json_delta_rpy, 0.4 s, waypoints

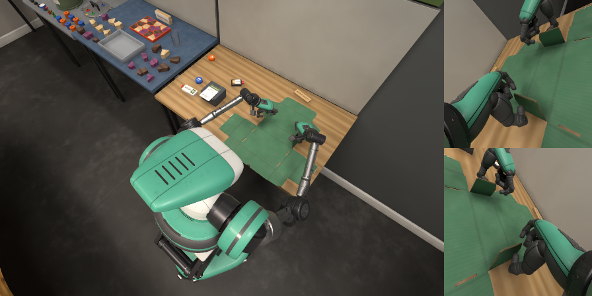R 681 -100 53, 11 9 -99, 70 70 14, 26, tips 16 19 106, 16 75 108, 6 44 75, -10 41 66, -22 39 60. L 681 102 50, 8 -8 -99, -70 70 -11, 25, tips 17 -19 106, 16 -75 107, 6 -44 74, -10 -40 66, -21 -39 59. Base. Camera -65 -253 1124, 34 34 -88, 65 -76 -4

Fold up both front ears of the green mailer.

{"right": {"position": {"x": -48.1, "y": -68.2, "z": 7.4}, "rotation": {"roll": 0.0, "pitch": 0.1, "yaw": 0.1}, "thumb": {"thumb_x": 0.0, "thumb_y": -0.4, "thumb_z": -0.1}, "index": {"index_x": -0.4, "index_y": 0.0, "index_z": 0.0}, "middle": {"middle_x": 0.0, "middle_y": 0.0, "middle_z": -0.6}, "ring": {"ring_x": 0.0, "ring_y": 0.0, "ring_z": -0.2}, "little": {"little_x": 0.9, "little_y": 0.2, "little_z": -0.7}}, "left": {"position": {"x": -46.8, "y": 68.8, "z": 8.8}, "rotation": {"roll": -0.1, "pitch": 0.1, "yaw": 0.0}, "thumb": {"thumb_x": 0.1, "thumb_y": -0.1, "thumb_z": 0.0}, "index": {"index_x": -0.1, "index_y": -0.1, "index_z": 0.0}, "middle": {"middle_x": 0.0, "middle_y": 0.0, "middle_z": -0.1}, "ring": {"ring_x": -0.1, "ring_y": -0.1, "ring_z": -0.3}, "little": {"little_x": 0.3, "little_y": 0.0, "little_z": 0.0}}, "base": {"forward": -0.4, "left": 0.0, "turn_left": 0.0}}
